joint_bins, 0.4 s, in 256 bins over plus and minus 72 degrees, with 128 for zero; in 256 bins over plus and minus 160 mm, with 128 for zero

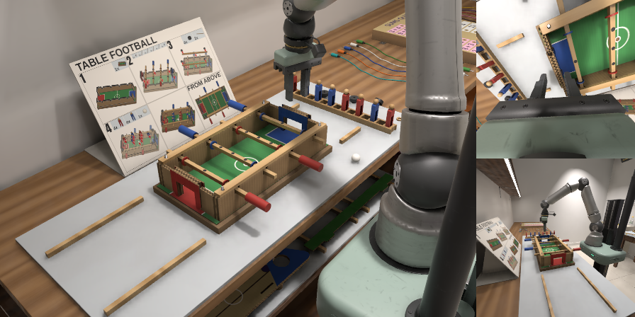R joints 54 20 35 108 -14 55 5, 463 -190 149, 0 0 -100, 29 96 0, 35. Torso joints 430. Base. Camera -188 711 715, 57 -59 -57, -74 -67 -4

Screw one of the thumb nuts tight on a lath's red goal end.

139 150 134 98 114 143 67 88 128 128 128 128
